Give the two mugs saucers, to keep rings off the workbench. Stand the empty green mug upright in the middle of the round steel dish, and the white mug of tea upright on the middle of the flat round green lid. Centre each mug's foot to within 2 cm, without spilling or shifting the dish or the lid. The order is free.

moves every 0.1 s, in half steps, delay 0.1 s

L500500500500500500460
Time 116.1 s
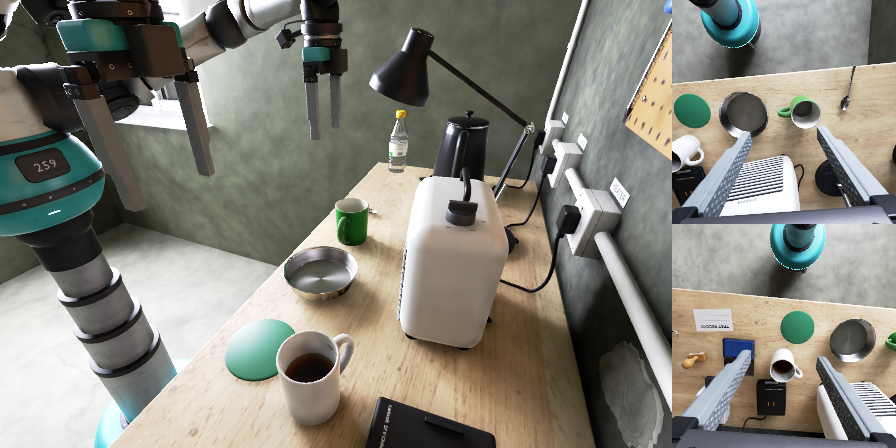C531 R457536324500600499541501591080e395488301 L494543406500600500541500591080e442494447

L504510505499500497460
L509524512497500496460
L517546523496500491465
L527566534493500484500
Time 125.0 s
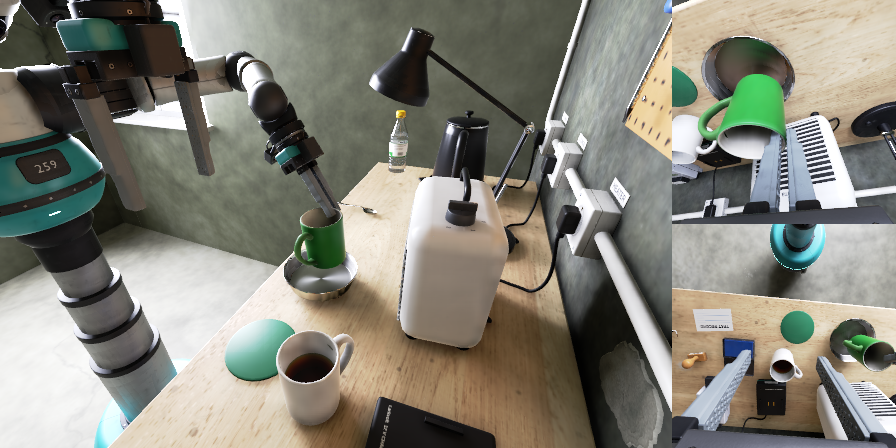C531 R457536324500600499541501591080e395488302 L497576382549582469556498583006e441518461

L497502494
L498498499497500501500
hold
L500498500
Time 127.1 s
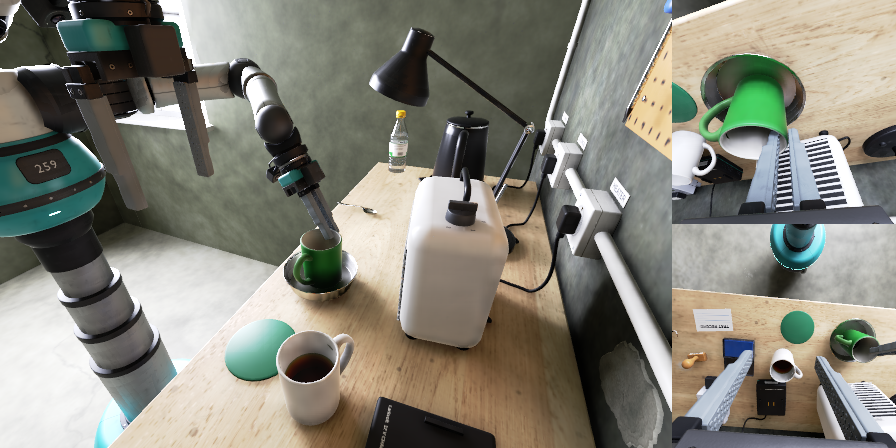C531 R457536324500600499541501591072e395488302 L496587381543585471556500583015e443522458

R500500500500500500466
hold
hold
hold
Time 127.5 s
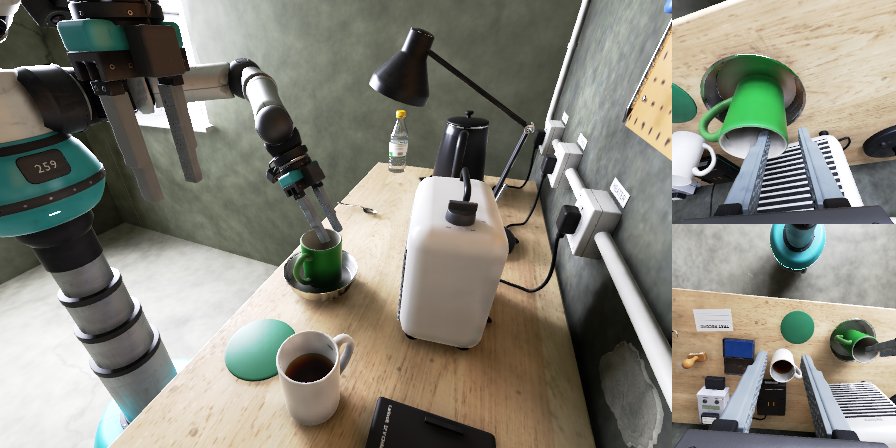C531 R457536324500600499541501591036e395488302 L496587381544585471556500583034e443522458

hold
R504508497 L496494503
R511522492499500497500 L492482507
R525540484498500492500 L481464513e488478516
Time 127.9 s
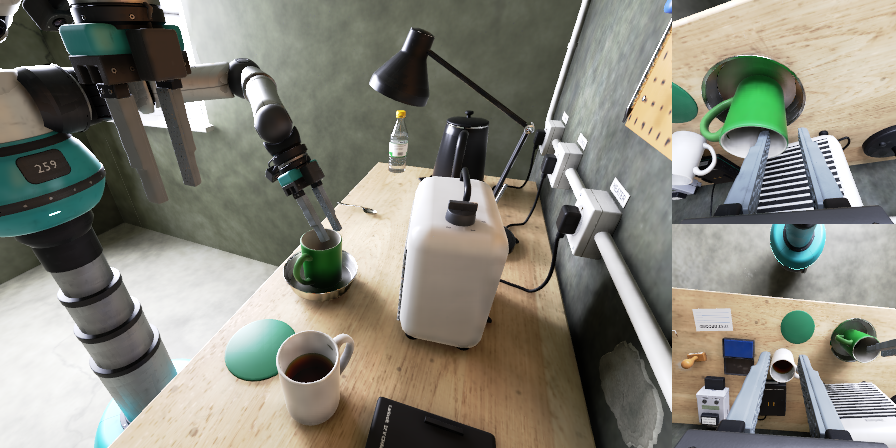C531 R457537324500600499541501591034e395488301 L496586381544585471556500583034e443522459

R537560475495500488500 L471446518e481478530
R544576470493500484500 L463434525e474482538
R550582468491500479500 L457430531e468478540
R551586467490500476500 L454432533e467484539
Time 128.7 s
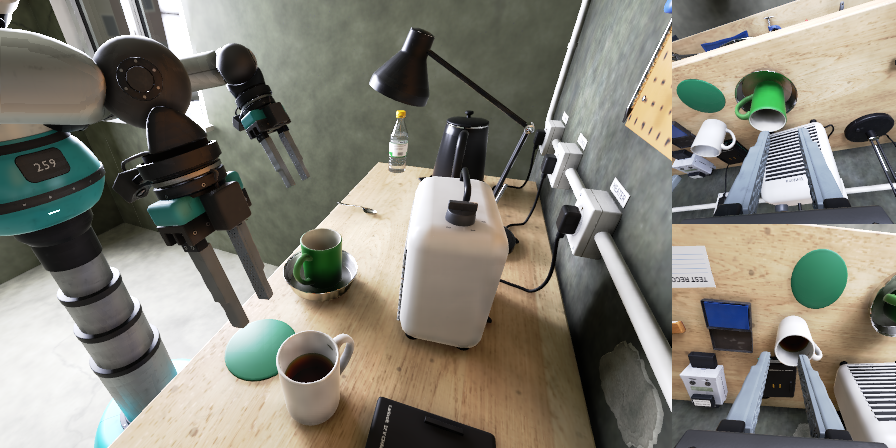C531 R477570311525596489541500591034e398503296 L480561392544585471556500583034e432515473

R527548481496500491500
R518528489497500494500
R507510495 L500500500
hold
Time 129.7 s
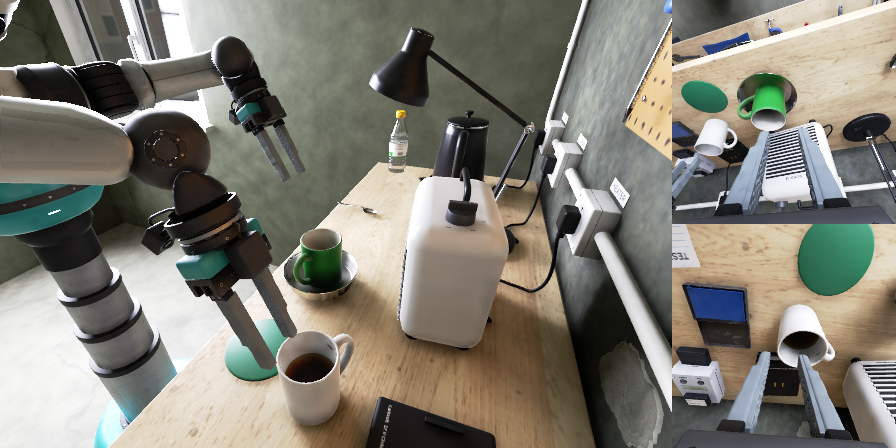C531 R482579307531594486540500591034e400509296 L478560393544585471556500583034e430515474

hold
hold
R502516492
R505534487
R511548485
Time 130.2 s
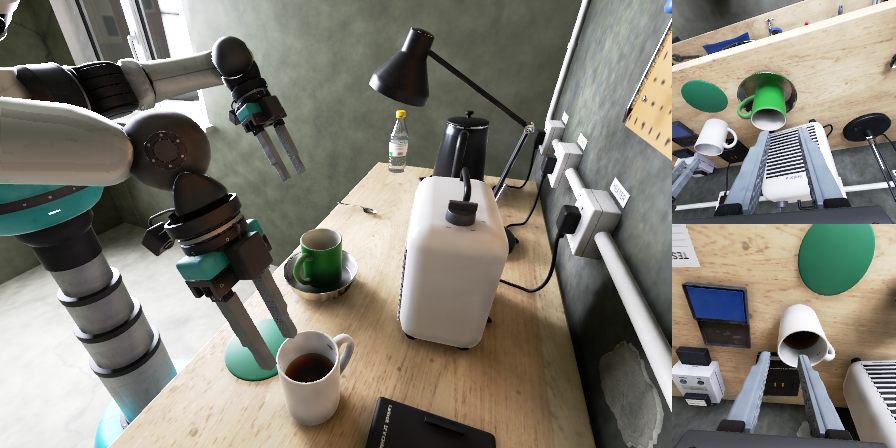C531 R482579307532594486540500591034e400510296 L478560393544585471556500583034e431515474

R517552487
R515546490
R510534494
R505518498
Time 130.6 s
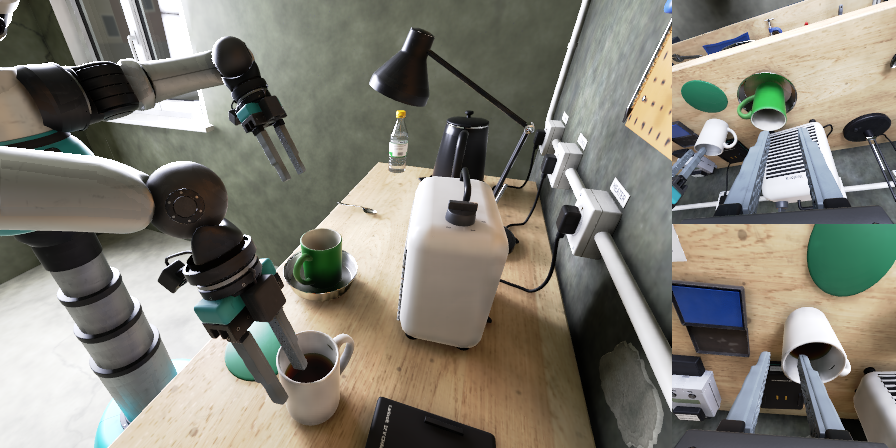C531 R485590304531594486540500592034e402517297 L478560393544585471556500583034e431515474

hold
R500500500
hold
R500500500500500500466
hold
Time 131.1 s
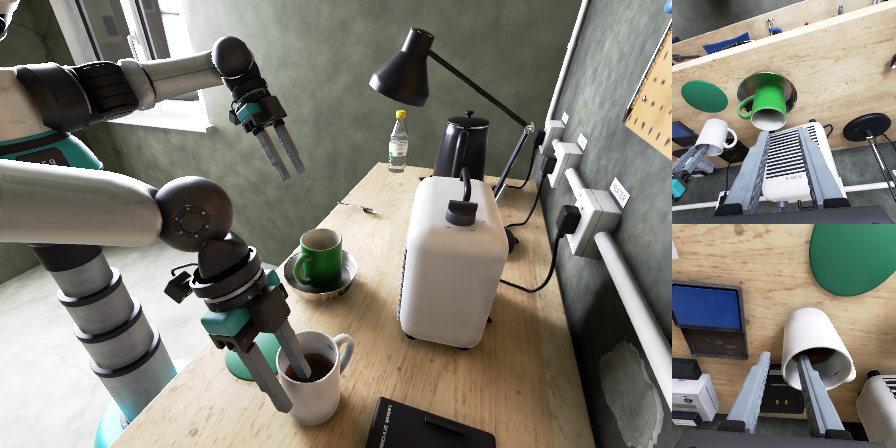C531 R486593304531594486540500592034e403518298 L478560393544585471556500583034e431515474

hold
hold
hold
hold
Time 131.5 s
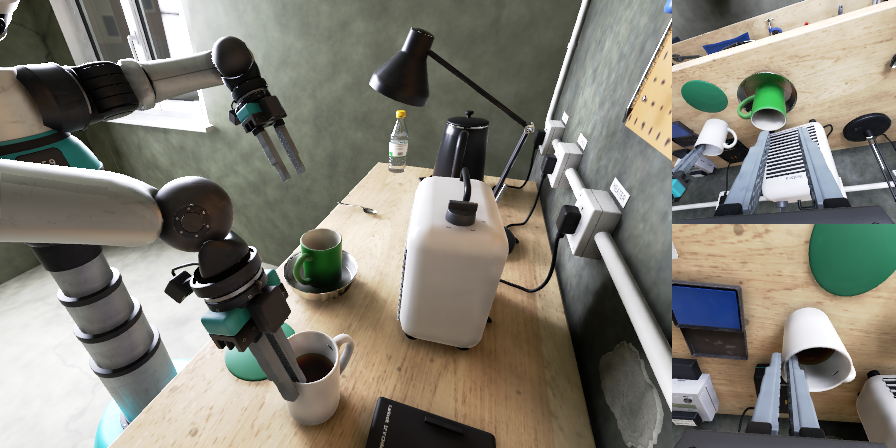C531 R486593304531594486540500592007e403519298 L478560393544585471556500583034e431515474

R498498499
R498484499
R495468504
R485450519 L498500499
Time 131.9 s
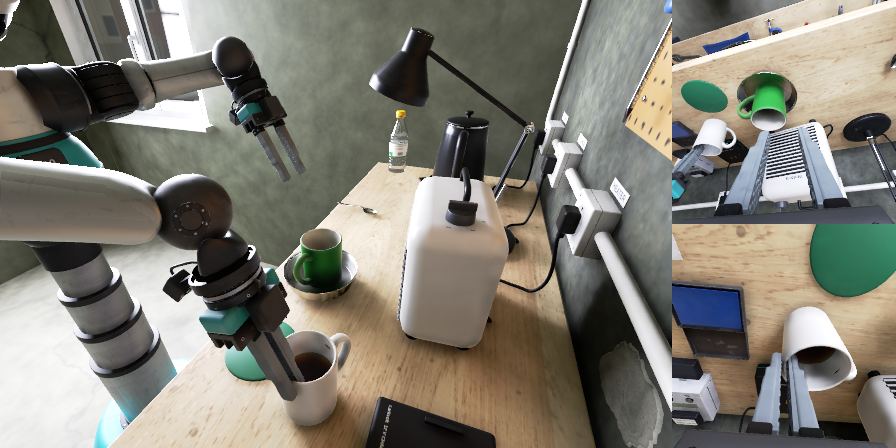C531 R485591304531594485540501592006e403518298 L479560393544585471556500583034e431515474

R464446535
R444464554e473450478
R431488565 L500500500
R430504566
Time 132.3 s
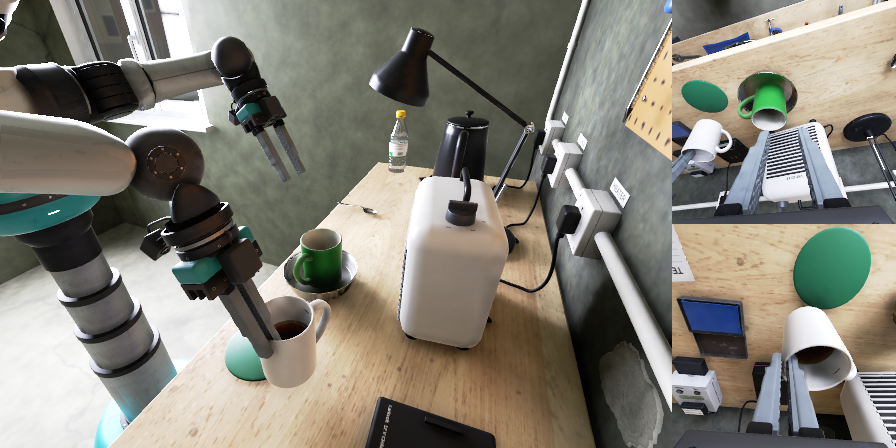C531 R476583313531594485540501592006e399509294 L478560393544585471556500583034e431515474

R440508558
R455510543
R470508529
R485504514
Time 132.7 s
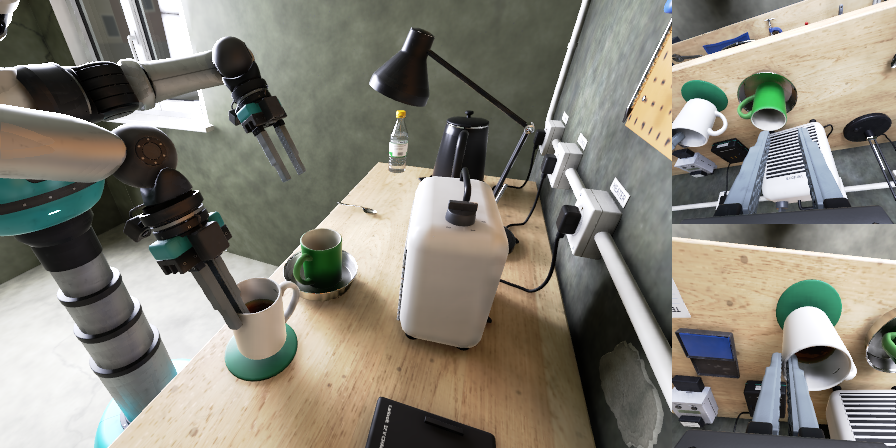C531 R464585324531594486540501591006e396505293 L478560393544585471556500583034e431515474

hold
R499498502
hold
R499500502
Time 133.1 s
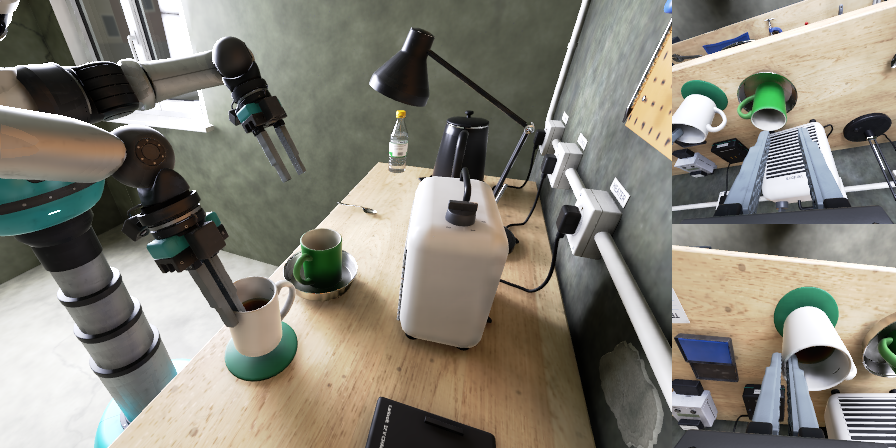C531 R463586325531594486541501591006e396505293 L479560393544585471556500583034e431515474

R502510501
R503522502
R502526501
R502520501
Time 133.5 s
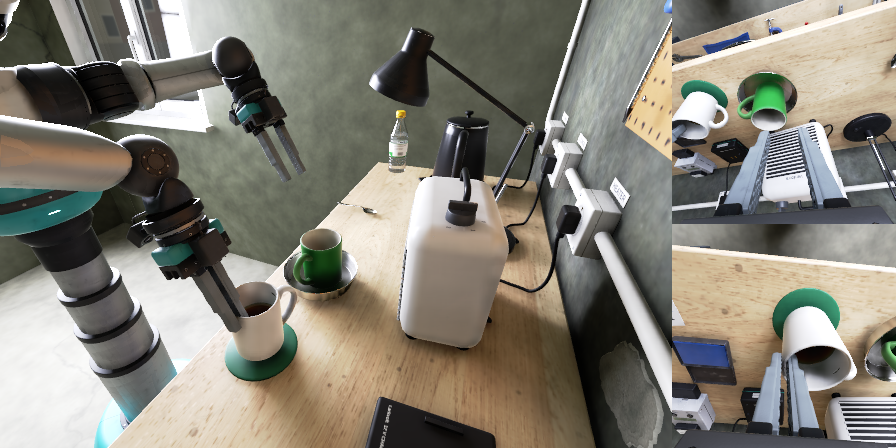C531 R463590325531594486540501591006e397507293 L479560393544585471556500583034e431515474

R500508500
R499500502503500499500
hold
hold
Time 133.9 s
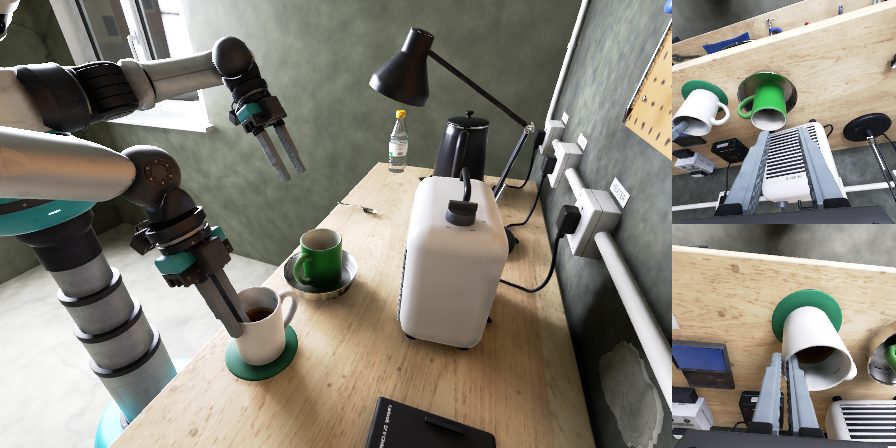C531 R464592325531594486540500591006e398509293 L478560393544585471556500583034e431515474

R499502502500500500527
hold
hold
hold
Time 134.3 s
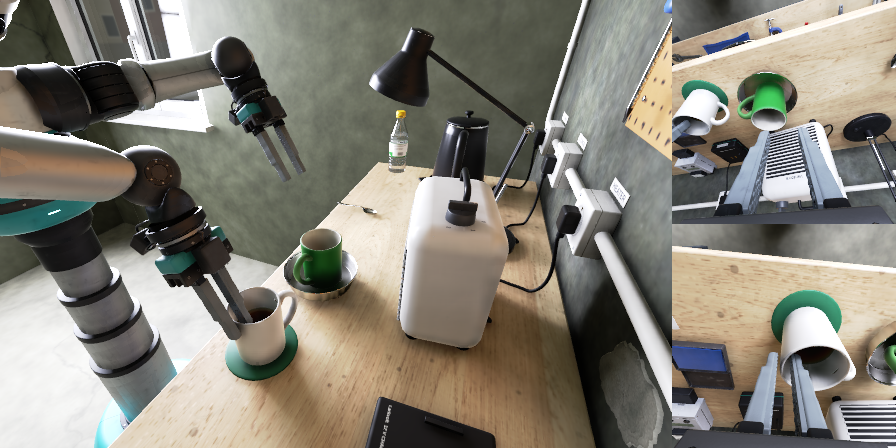C531 R464592325531594486540500591020e398509293 L478560393544585471556500583034e431515474

hold
hold
R500498500
R496486500
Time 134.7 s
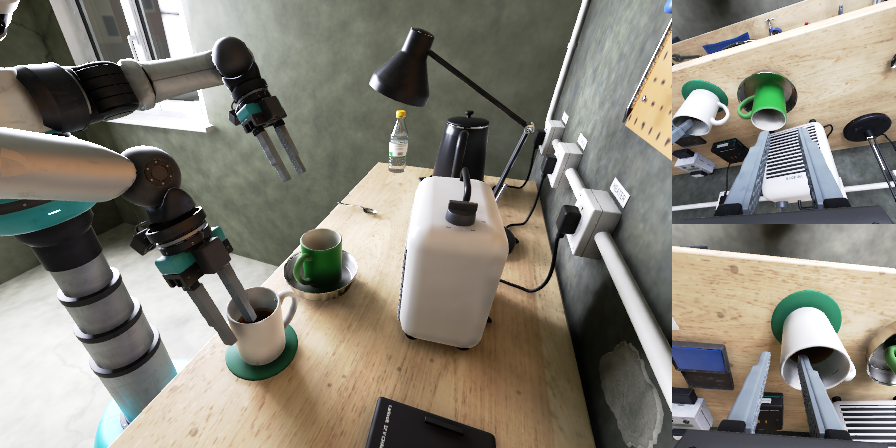C531 R464592325531594487540500591033e398509293 L478560393544585471556500583034e431515474

R491472504
R482454508
R475438511
R466428515e477450496
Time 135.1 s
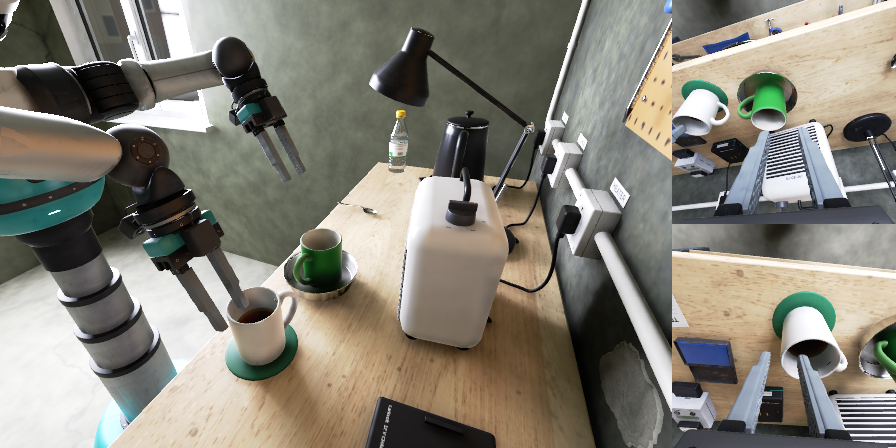C531 R461584327532594486540500591033e396505292 L479560393544585471556500583034e431515474

R458428518
R454434520
R454446520
R463460516
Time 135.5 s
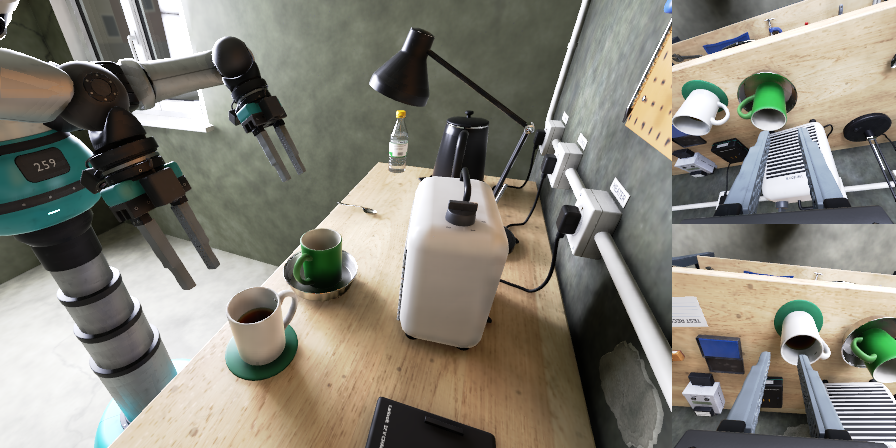C531 R452569331532594486541499591033e390495290 L478560393544585471556500583034e431515474

R475474511
R488488505
hold
R500500500
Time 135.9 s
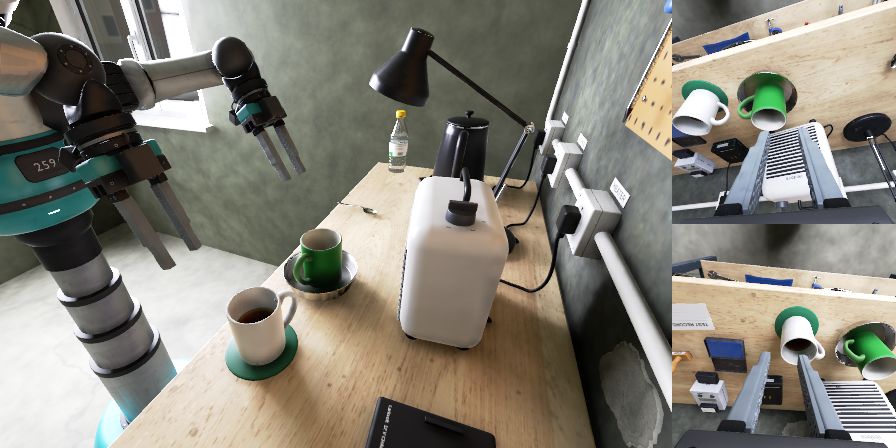C531 R447564333531594486541500591033e387491290 L478560393544585471556500583034e431515474

hold
hold
hold
hold
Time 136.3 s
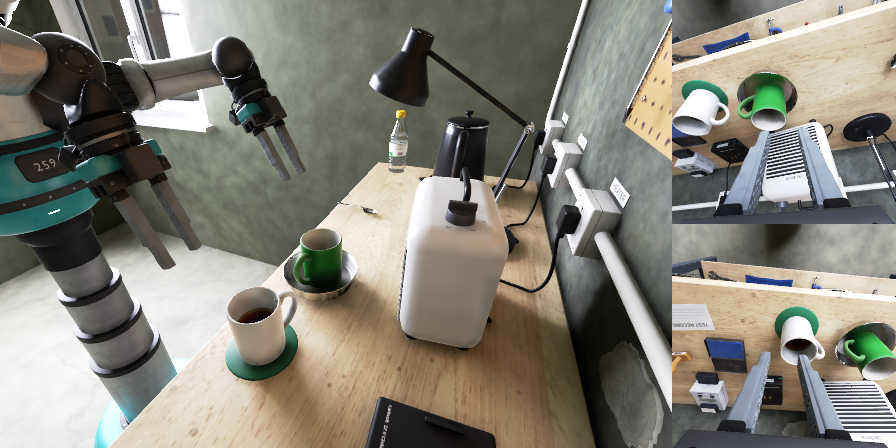C531 R447564333531594487541500591033e387491290 L478560393544585471556500583034e431515474

hold
hold
hold
hold
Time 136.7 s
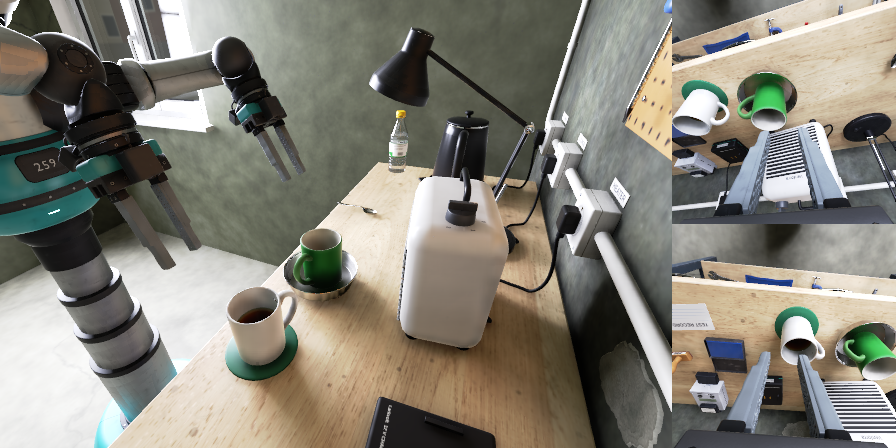C531 R447564333531594486541500591033e387491290 L478560393544585471556500583034e431515474

hold
hold
hold
hold
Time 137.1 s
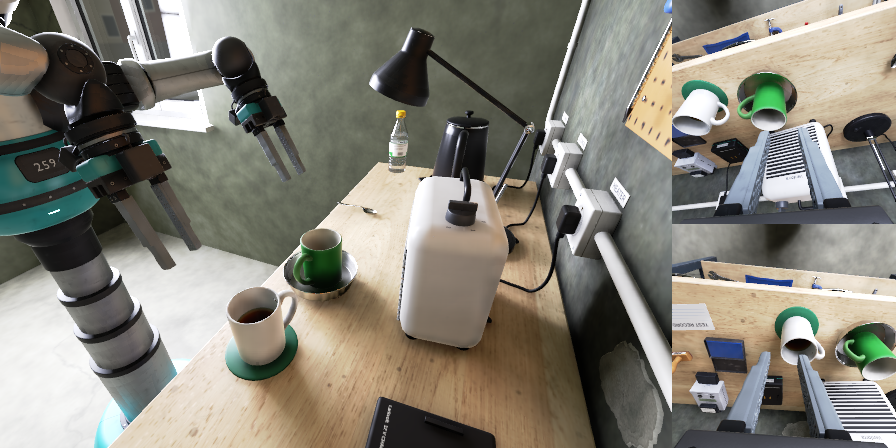C531 R447564333531594486541500591033e387491290 L478560393544585471556500583034e431515474

hold
hold
hold
hold
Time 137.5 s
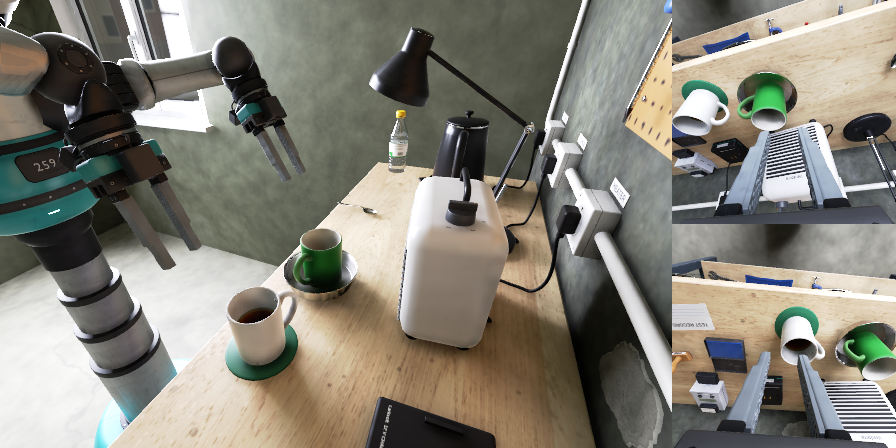C531 R447564333531594487541500591033e387491290 L478560393544585471556500583034e431515474

done
